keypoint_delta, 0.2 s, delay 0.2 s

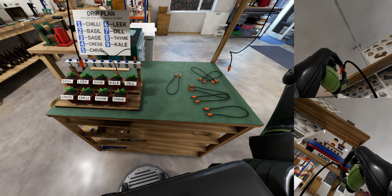R 556 -68 568, -17 31 94, -9 -95 29, 2, tips 15 34 107, 19 55 108, 7 45 63, -10 43 56, -22 42 51. L -238 -282 395, 18 0 98, 0 100 0, 2, tips 18 -33 107, 19 -56 108, 6 -45 63, -11 -43 56, -22 -42 50. Base. Camera 493, 0 74 67, 100 0 0

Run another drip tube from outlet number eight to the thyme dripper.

R500500500499496501500504499t502512495i503486489m500500500r500500500l500500500 L500500500500495500500504500t501496498i502508496m500500500r500500500l501500500 B500500500
